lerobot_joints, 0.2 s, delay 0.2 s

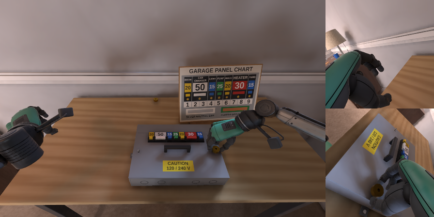R joints 38 68 -47 106 101 -64 -62, 410 -228 80, 1 0 -100, 9 100 0, 15, tips 16 25 124, 15 66 126, 6 44 74, -10 41 66, -21 39 60. L joints 3 71 -16 136 -3 -84 101, 467 359 196, 52 17 -84, -57 -66 -48, 48, tips 15 -15 124, 24 -78 125, 6 -78 125, -10 -40 66, -21 -39 60. Torso joints 287. Base. Camera 122 -5 554, 74 -5 -67, -6 -100 0
{"right_j1.pos": 38.3, "right_j2.pos": 67.6, "right_j3.pos": -47.0, "right_j4.pos": 106.3, "right_j5.pos": 101.1, "right_j6.pos": -64.1, "right_j7.pos": -62.1, "right_grip.pos": 15, "right_thumb_x.pos": 15.6, "right_thumb_y.pos": 25.1, "right_thumb_z.pos": 124.1, "right_index_x.pos": 15.2, "right_index_y.pos": 66.3, "right_index_z.pos": 125.6, "right_middle_x.pos": 6.4, "right_middle_y.pos": 43.6, "right_middle_z.pos": 74.3, "right_ring_x.pos": -10.3, "right_ring_y.pos": 40.7, "right_ring_z.pos": 66.3, "right_little_x.pos": -21.2, "right_little_y.pos": 38.8, "right_little_z.pos": 59.6, "left_j1.pos": 2.5, "left_j2.pos": 71.3, "left_j3.pos": -16.0, "left_j4.pos": 136.2, "left_j5.pos": -3.2, "left_j6.pos": -84.2, "left_j7.pos": 101.5, "left_grip.pos": 50, "left_thumb_x.pos": 15.3, "left_thumb_y.pos": -14.7, "left_thumb_z.pos": 124.2, "left_index_x.pos": 23.6, "left_index_y.pos": -78.0, "left_index_z.pos": 125.0, "left_middle_x.pos": 6.0, "left_middle_y.pos": -77.8, "left_middle_z.pos": 124.8, "left_ring_x.pos": -9.7, "left_ring_y.pos": -40.1, "left_ring_z.pos": 66.0, "left_little_x.pos": -21.5, "left_little_y.pos": -38.8, "left_little_z.pos": 59.8, "t1.pos": 287.3, "forward.pos": 0.0, "left.pos": 0.0, "turn_left.pos": 0.0}

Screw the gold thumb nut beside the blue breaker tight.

{"right_j1.pos": 38.3, "right_j2.pos": 67.6, "right_j3.pos": -47.0, "right_j4.pos": 106.3, "right_j5.pos": 101.1, "right_j6.pos": -64.1, "right_j7.pos": -62.1, "right_grip.pos": 0, "right_thumb_x.pos": 16.3, "right_thumb_y.pos": 40.9, "right_thumb_z.pos": 119.8, "right_index_x.pos": 17.7, "right_index_y.pos": 49.7, "right_index_z.pos": 120.1, "right_middle_x.pos": 6.4, "right_middle_y.pos": 43.6, "right_middle_z.pos": 72.9, "right_ring_x.pos": -10.3, "right_ring_y.pos": 40.7, "right_ring_z.pos": 65.8, "right_little_x.pos": -21.0, "right_little_y.pos": 39.3, "right_little_z.pos": 58.6, "left_j1.pos": 2.5, "left_j2.pos": 71.3, "left_j3.pos": -16.0, "left_j4.pos": 136.1, "left_j5.pos": -3.2, "left_j6.pos": -84.2, "left_j7.pos": 101.5, "left_grip.pos": 50, "left_thumb_x.pos": 15.3, "left_thumb_y.pos": -15.0, "left_thumb_z.pos": 124.2, "left_index_x.pos": 23.6, "left_index_y.pos": -77.3, "left_index_z.pos": 125.1, "left_middle_x.pos": 6.0, "left_middle_y.pos": -77.6, "left_middle_z.pos": 125.0, "left_ring_x.pos": -9.7, "left_ring_y.pos": -40.1, "left_ring_z.pos": 65.8, "left_little_x.pos": -21.1, "left_little_y.pos": -38.9, "left_little_z.pos": 59.2, "t1.pos": 287.3, "forward.pos": -0.1, "left.pos": 0.0, "turn_left.pos": 0.0}
